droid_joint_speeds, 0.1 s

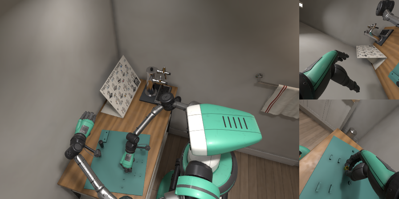R joints 75 30 -90 99 85 -48 -27, 417 56 818, 1 0 -100, 1 100 0, 5, tips 14 35 124, 25 59 126, 6 52 124, -10 40 61, -21 39 55. L joints 89 30 -57 66 122 -60 -76, 642 29 1161, 42 -50 -76, 14 86 -49, 96, tips 15 12 123, 21 -106 124, 4 -106 125, -13 -107 122, -28 -104 102. Torso joints 250. Base. Camera 169 502 2084, 18 -62 -76, -95 -30 2

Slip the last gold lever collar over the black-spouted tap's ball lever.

[0.02, 0.00, 0.02, 0.02, 0.00, -0.02, 0.02, 1.00, 0.000, 0.000, 0.000, 0.000, 0.000, 0.000, 0.000, 0.000, 0.000, 0.000, 0.000, 0.000, 0.000, 0.000, 0.000, 0.00, -0.01, 0.00, -0.01, 0.00, 0.00, 0.00, 0.00, 0.000, 0.000, 0.000, 0.000, 0.000, 0.000, 0.000, 0.000, 0.000, 0.000, 0.000, 0.000, 0.000, 0.000, 0.000, 0.000, 0.000, 0.000, 0.00]
